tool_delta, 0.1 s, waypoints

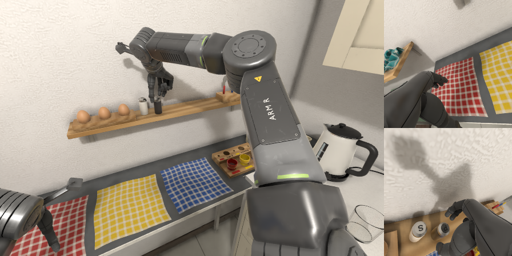R -138 232 655, -13 99 5, 32 0 95, 58, tips 15 10 124, 23 83 125, 6 83 125, -10 41 66, -21 39 59. L -381 469 262, 0 100 0, 75 0 -66, 96, tips 15 12 123, 21 -106 124, 4 -106 125, -13 -107 122, -28 -104 102. Base. Head -49 30. Camera 604, 0 50 87, 100 0 0

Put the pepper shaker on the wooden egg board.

R500500507501500501501t500499500i500500500m500500500r500500499l500500500 L500500500500500500500
